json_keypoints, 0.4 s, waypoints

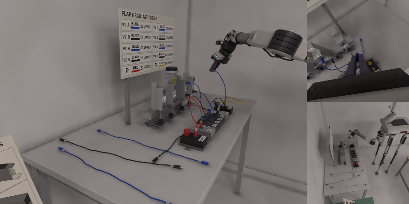R 832 -92 1126, 52 -24 -82, -41 -91 1, 10. Base. Camera 469 1195 1300, 50 -82 -28, -85 -52 1
{"arm": {"points": [769.4, -63.4, 1223.7, 838.3, -78.4, 1125.4, 826.0, -106.1, 1125.7]}, "base": [0.0, 0.0, 0.000]}

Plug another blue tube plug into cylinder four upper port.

{"arm": {"points": [784.5, -66.7, 1174.2, 853.7, -61.6, 1075.8, 852.5, -81.6, 1075.9]}, "base": [-0.1, 0.0, 0.000]}
